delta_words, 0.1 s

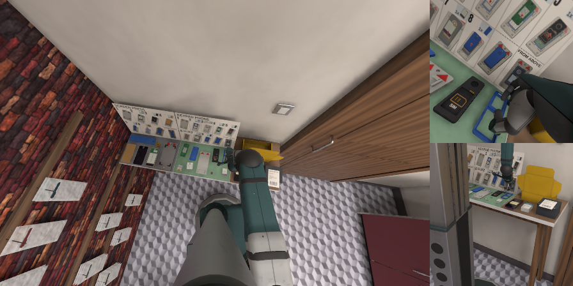R 85 1044 306, -16 99 5, 16 -3 99, 14, tips 17 26 106, 18 65 107, 6 44 74. Base. Head 85 69. Camera 1077, 0 93 36, 100 0 0

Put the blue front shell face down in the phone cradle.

R right 5 down 16 away 3 tipnear 1 cw 1 close 2t500501500i500499500m500500499 B500500500 E499500
